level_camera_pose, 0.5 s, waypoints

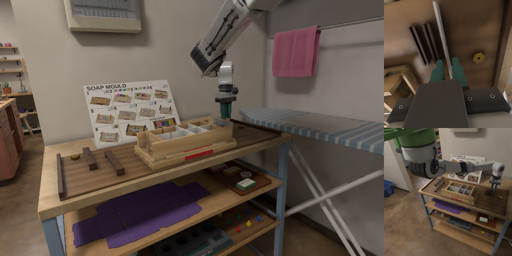R 157 241 1084, 0 100 0, 86 0 51, 19. Base. Camera 1162, -1 26 97, 100 5 0
R539560521500600500586500551019 B500500500

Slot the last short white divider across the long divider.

R539564522500600500586500552019
